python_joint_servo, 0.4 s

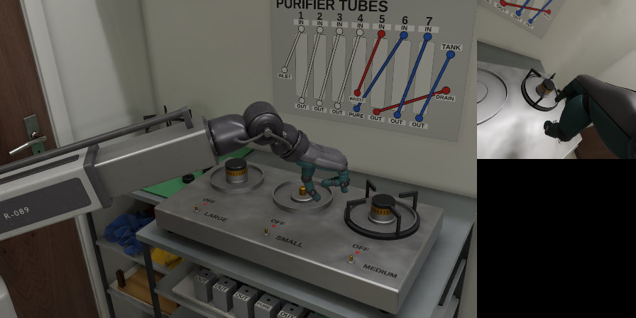R joints 47 102 190 1 -56 -1, 607 -570 185, 12 -11 -99, 69 -71 16, 25, tips 15 17 122, 15 78 123, 6 36 87, -9 32 78, -18 32 70. Torso joints 578. Base. Camera -216 -939 706, 73 53 -44, 56 -82 -7
arm.servo_j([0.820, 1.776, 0.190, 0.024, -0.970, -0.023])
arm.gripper.move(0.025)
arm.move_thumb(0.015, 0.017, 0.122)
arm.move_index(0.015, 0.078, 0.123)
arm.move_middle(0.006, 0.036, 0.087)
arm.move_ring(-0.009, 0.032, 0.078)
arm.move_little(-0.018, 0.032, 0.070)
torso.move(0.578)
base.move(0.000, 0.000, 0.000)

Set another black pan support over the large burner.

arm.servo_j([0.760, 1.785, 0.169, 0.086, -0.982, -0.106])
arm.gripper.move(0.032)
arm.move_thumb(0.015, 0.012, 0.122)
arm.move_index(0.015, 0.083, 0.123)
arm.move_ring(-0.009, 0.031, 0.078)
arm.move_little(-0.017, 0.032, 0.070)
